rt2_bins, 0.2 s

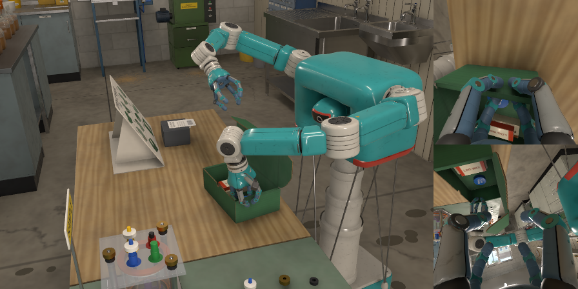R 433 -122 278, -12 78 -62, -54 47 70, 59, tips 0 -36 123, 36 0 123, 0 37 123, -36 0 123. L 530 165 69, -25 0 -97, 69 70 -18, 14, tips 0 14 123, 14 0 123, 0 -14 123, -14 0 123. Base. Camera 1069 1129 777, -38 -82 -43, -90 43 -3

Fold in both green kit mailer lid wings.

0 128 110 125 98 110 139 174 128 132 128 125 128 128 128 125 128 131 128 128 128 128 128 128 128 128 217 128 131 128 131 128 128 128 125 128 125 128 128 128 128 128
